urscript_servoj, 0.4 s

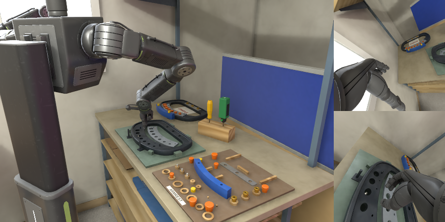R joints 74 23 -126 98 15 -41 92, 456 -21 91, 1 0 -100, 84 54 1, 29, tips 12 19 105, 20 60 106, 6 60 105, -8 33 55, -18 32 50. L joints -66 79 94 128 87 -81 27, 383 402 488, 0 0 -100, -100 0 0, 81, tips 13 10 103, 18 -89 104, 3 -90 105, -11 -90 102, -24 -88 86. Torso joints 890. Base. Camera -530 -805 609, 79 52 -33, 54 -84 -2
servoj([1.2987, 0.3983, -2.2005, 1.7123, 0.2542, -0.7238, 1.5980]) # right
rq_move(165) # right
set_thumb([0.012, 0.019, 0.105]) # right
set_index([0.020, 0.060, 0.106]) # right
set_middle([0.006, 0.060, 0.105]) # right
set_ring([-0.008, 0.033, 0.055]) # right
set_little([-0.018, 0.032, 0.050]) # right
servoj([-1.1573, 1.3708, 1.6445, 2.2321, 1.5100, -1.4144, 0.4693]) # left
rq_move(0) # left
set_thumb([0.013, 0.010, 0.103]) # left
set_index([0.018, -0.089, 0.104]) # left
set_middle([0.003, -0.090, 0.105]) # left
set_ring([-0.011, -0.090, 0.102]) # left
set_little([-0.024, -0.088, 0.086]) # left
set_torso([0.890])
set_base([0.000, 0.000, 0.0000])

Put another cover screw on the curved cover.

servoj([1.3806, 0.3522, -2.2889, 1.6937, 0.2962, -0.4530, 1.3655]) # right
set_index([0.020, 0.059, 0.106]) # right
set_little([-0.018, 0.032, 0.049]) # right
servoj([-1.1578, 1.3702, 1.6437, 2.2320, 1.5095, -1.4132, 0.4688]) # left
